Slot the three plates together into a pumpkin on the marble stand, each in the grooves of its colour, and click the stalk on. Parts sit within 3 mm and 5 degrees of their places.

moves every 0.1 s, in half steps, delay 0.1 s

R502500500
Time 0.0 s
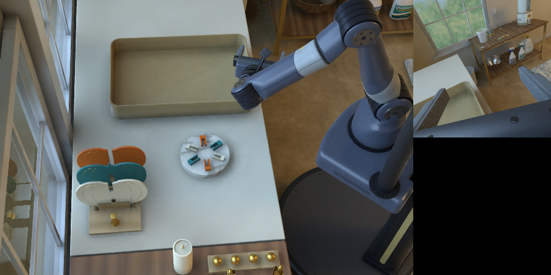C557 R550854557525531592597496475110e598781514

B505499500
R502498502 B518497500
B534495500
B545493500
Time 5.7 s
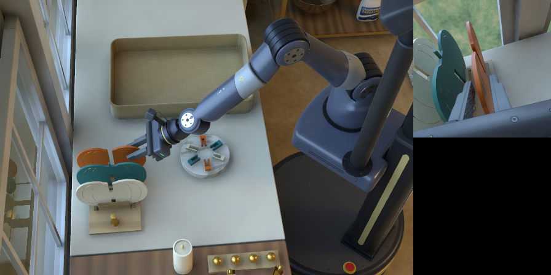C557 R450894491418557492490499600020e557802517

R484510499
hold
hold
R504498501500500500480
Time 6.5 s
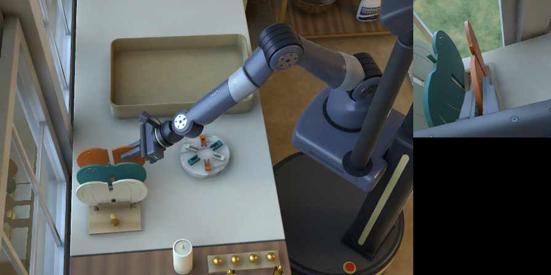C557 R448895491418557492490499600006e555805516

hold
R502482500
R502464500500500502500
R504448501
R508444503500496500500
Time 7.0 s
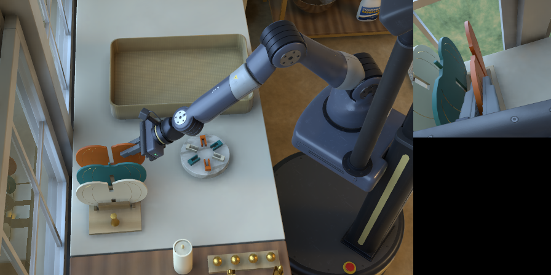C557 R448889491418557492490499600006e558801517

R518440513500486502500
R530444525499476504500
R539458533499470504500
R543470534499466506500
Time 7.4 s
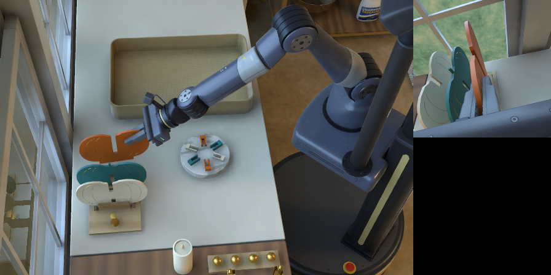C557 R454878495419555479474499597006e565792525

R545478534499466508500
R547482534499466508500
R550488531499464504500
R552490531500462502500
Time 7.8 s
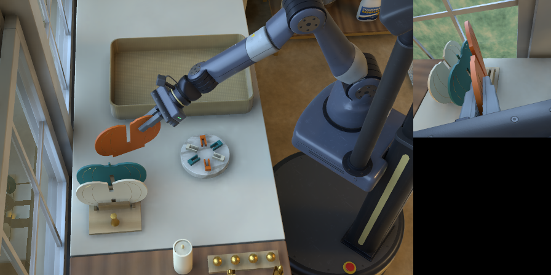C557 R464874503426552458450498586006e570787534

R552492529500464502500
R552494527500464502500
R551496523502464502500
R551496521502464500500
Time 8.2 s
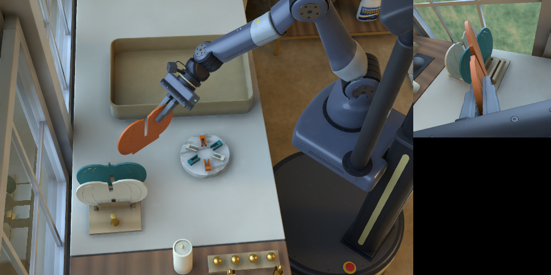C557 R474873509439551439428496569006e572785542

R550496519502464498500
R548496516502464498500
R549498512500464498500
R549500510500464498500
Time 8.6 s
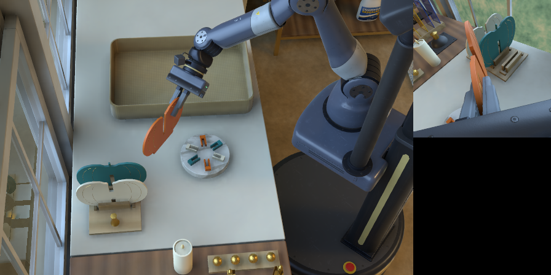C557 R485873512458553426412497547006e572786547

R547502508502464498500
R546502506502464498500
R546504506502464498500
R547506508502464498500
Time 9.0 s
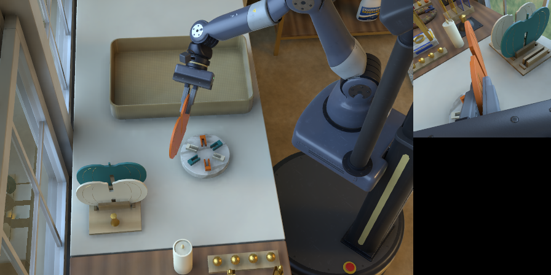C557 R495874514481556419402497521006e570787550

R546508506502464498500
R544514503502464498500
R540526503502466498500
R536536502502470498500
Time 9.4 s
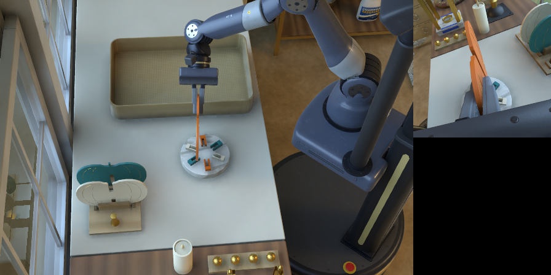C557 R504878515504558418400498494006e566791551

R524538502500482498500
R510532502500494500500
R502520500
R502504500
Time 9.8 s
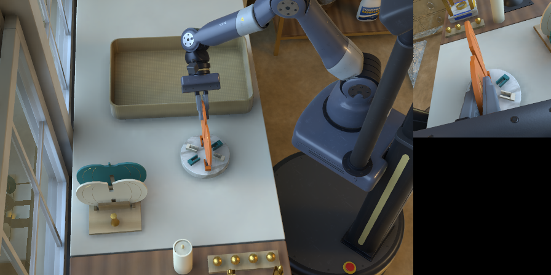C557 R507885515511558419401499486006e562794551

hold
hold
R502506500
R502514502500498500500
